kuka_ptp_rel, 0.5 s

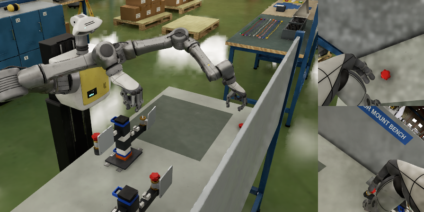R joints 106 88 -75 128 88 -79 66, 564 -278 357, 0 0 -100, 100 0 0, 11, tips 15 32 134, 17 70 135, 7 47 80, -11 44 71. L joints 94 60 -105 80 82 -55 68, 793 368 112, -15 -6 -99, -91 -37 16, 47, tips 13 -19 134, 25 -82 135, 6 -82 135, -11 -44 71. Torso joints 618. Base. Camera 1157 -1096 940, -44 75 -50, 86 51 1

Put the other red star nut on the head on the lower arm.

R: PTP_REL {A1 0.09, A2 0.12, A3 0.07, A4 0.21, A5 0.05, A6 -0.06, A7 0.11}
R: GRIP(10.1)
L: PTP_REL {A1 -7.12, A2 -15.11, A3 3.77, A4 -26.42, A5 6.51, A6 0.53, A7 -11.29}
L: GRIP(46.1)
